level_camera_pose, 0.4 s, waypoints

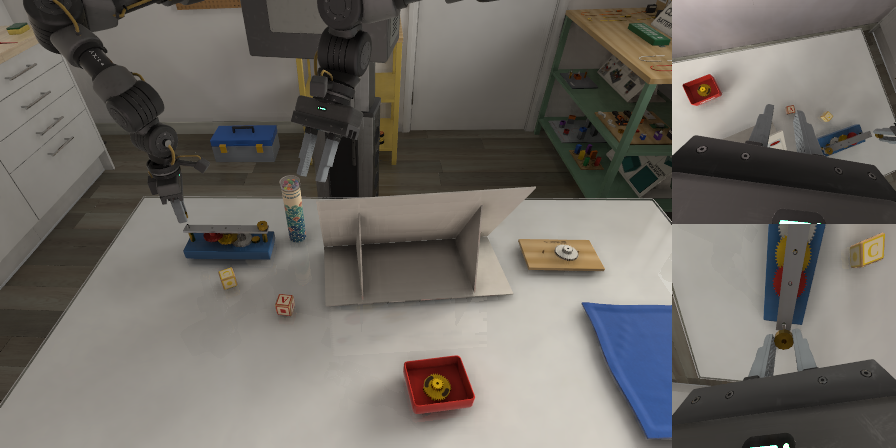R -410 638 809, 0 100 0, 30 0 -96, 25. L -62 413 627, -31 81 -50, -85 0 53, 29. Base. Camera 758, -3 65 76, 100 5 0
R398660452500600500530500404025 L485603407469581450415500553029 B500500500

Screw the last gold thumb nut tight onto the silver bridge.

R399663452500600500560500420021
